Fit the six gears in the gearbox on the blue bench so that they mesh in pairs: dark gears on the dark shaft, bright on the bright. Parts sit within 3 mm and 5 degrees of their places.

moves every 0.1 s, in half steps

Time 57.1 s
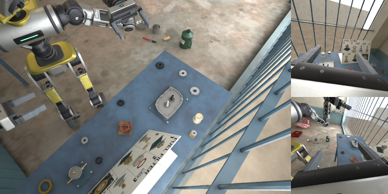C562 R401648322571524567570462440110e316680317 L490624384551520417414504448110e474677461

hold
B505500499
B517500497
B528500495
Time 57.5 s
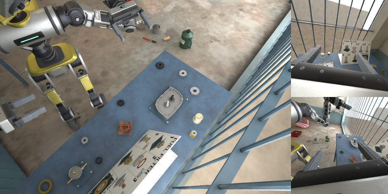C562 R401647320571525566570461440110e317680314 L491624382551520416414504449110e475677458

B531500494
B522500496
hold
hold
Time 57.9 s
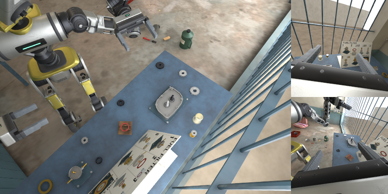C562 R405648310571524566569462439110e320680306 L496624371550520416414504450110e481677448

hold
hold
hold
hold
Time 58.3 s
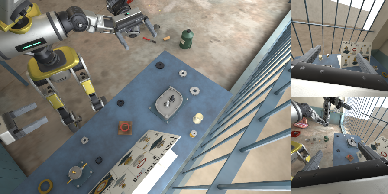C562 R405648311572524565569462439110e320680307 L495624371550520416414504450110e480677449

L491514483504506501460
L480532463508512500460
L471546445511516499464
L462558432513520500500
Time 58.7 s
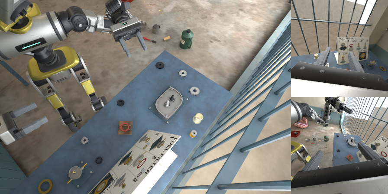C562 R405648311572524565569462439110e320680307 L491630364543525413410507457056e480677449

L458564425515524500500
L458564425515526500500
L458564425515524500500
L457564422514524502500
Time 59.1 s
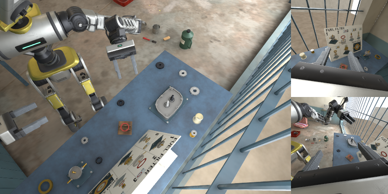C562 R405648311572524565569462439110e320680307 L481647345525536410403510477056e483672449

L456566424514526502500
L460566425515524500500e516498446
L460564425516524501500
L456564424516526501500
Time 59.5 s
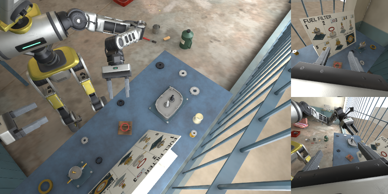C562 R405648311572525565569462439110e320680307 L473659330510546412401511494056e486671438

L455564426515526500500
L455564426515524500500
L458564425515524500500
L458564425515526500500
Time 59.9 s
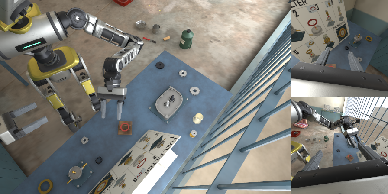C562 R405648311572524565569462439110e320680307 L462676311492557418402510517056e484679419

L457564427515526500500
L457564427515524500500
L457564427515524500500
L459564427515524500500
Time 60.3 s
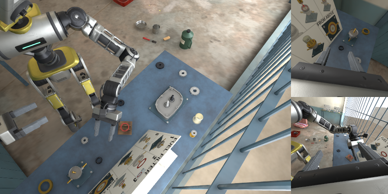C562 R405648311572524565569462439110e320680307 L452690295477566429407506536056e478682402

L459564429516524501500
L459564429515524500500
L463564437513522500500
L470562447510518501500
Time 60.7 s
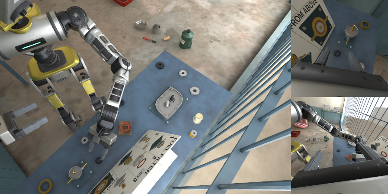C562 R405648311572524565569462439110e320680307 L444705281465573442415501552056e469681385

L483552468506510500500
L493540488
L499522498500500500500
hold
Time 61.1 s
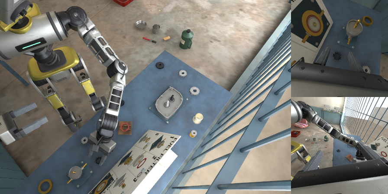C562 R405648311572524565569462439110e320680307 L442712278463574444416500555056e464681380

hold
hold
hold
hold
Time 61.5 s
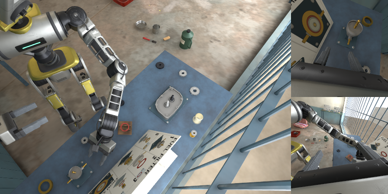C562 R405648311572524565569462439110e320680307 L442712278464574444416500555056e464681380

hold
L512500514500492500500
L526500531500482500500
L537500543500474500500
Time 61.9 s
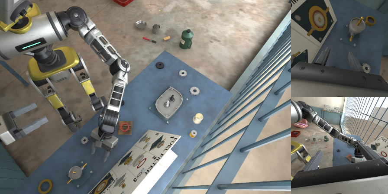C562 R405648311572524566569462439110e320680307 L446712282469574441412500547056e467683384

L540500548500472500500e524522557
L533502541500476500500
L523502528500484500500
L512500514500492500500
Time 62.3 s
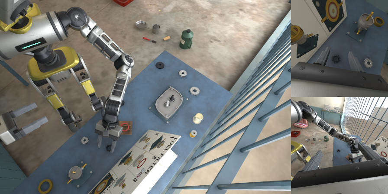C562 R405648311572524566569462439110e320680307 L453712290479574436405501532056e471686395

hold
hold
hold
L503516503500498500500
L508534509500496500500
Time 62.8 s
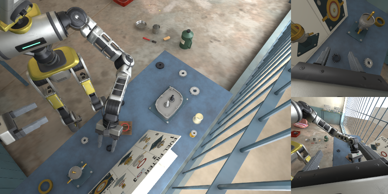C562 R405648311572524565569462439110e320680307 L453713291479574436405500531056e471687396

L508540509
L503538505500498500500
L502534501
L500528500
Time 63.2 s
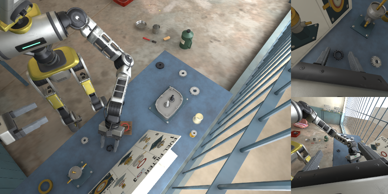C562 R405648311572524565569462439110e320680307 L454722292481574436404500529056e470689399

L500514500
hold
hold
L500500500500500500460
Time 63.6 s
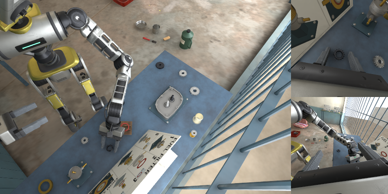C562 R405648311572524565569462439110e320680307 L454724292481574436404500529056e470690399

L500500500500500500460
L500500500500500500460
L500500500502500501490
L500500500500500500490
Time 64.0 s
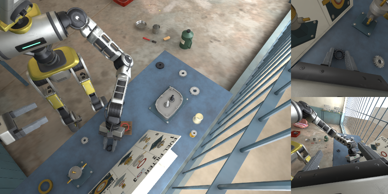C562 R405648311572524565569462439110e320680307 L454724292481574436404500529034e470690399

L500500500500500500490
hold
hold
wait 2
L500476500
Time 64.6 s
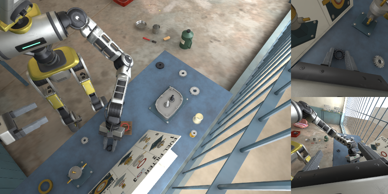C562 R405648311572524565569462439110e320680307 L454723292480575436404500529034e470690399

L500448500
L505424504
L514414510
L537424530500498500500
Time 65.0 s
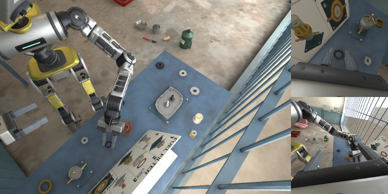C562 R405648311572524565569462439110e320680307 L457706294481574436404500529034e474685398

L560448549500496500500
L575474562499496502500
L580492566499496502500
L580498566500496500500
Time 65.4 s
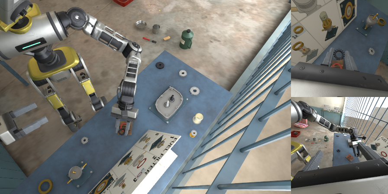C562 R405648311572524566569462439110e320680307 L474701308483574435403500525034e481680411

L580498566500496500500
L582498567500494500500
L582498567500494500500
L582498567500496500500e509480559
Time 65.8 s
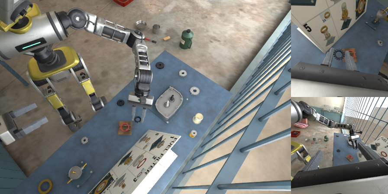C562 R405648311572524565569462439110e320680307 L492701323485574434402500522034e486675426

L582498567500496500500e505482554
L582500568502494501500
L582498568502494501500
L582498567501494498500
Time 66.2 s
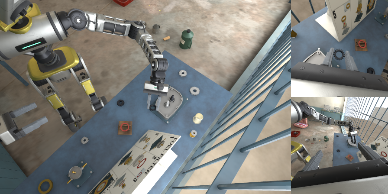C562 R405648311572524565569462439110e320680307 L510700338488574434402500518034e487670438

L582498567
L582498567500496500500
L580498566500494500500
L577502565500494500500
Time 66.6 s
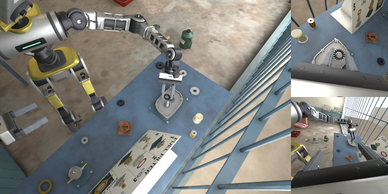C562 R405648311572524565569462439110e320680307 L529700353491574433401500514034e487665444

L569504556500496500500
L545518537
L520528516502498501500
L507520506
